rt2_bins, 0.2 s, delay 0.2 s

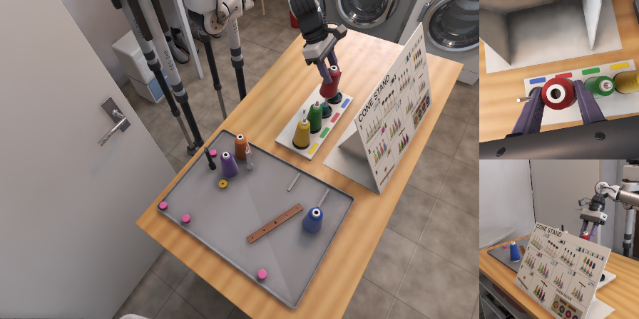R 638 160 196, 48 16 -86, 31 -95 0, 41. Base. Camera 1020 -397 820, -45 23 -86, 60 79 -11

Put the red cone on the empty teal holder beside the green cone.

0 128 128 112 128 128 128 184 128 128 128
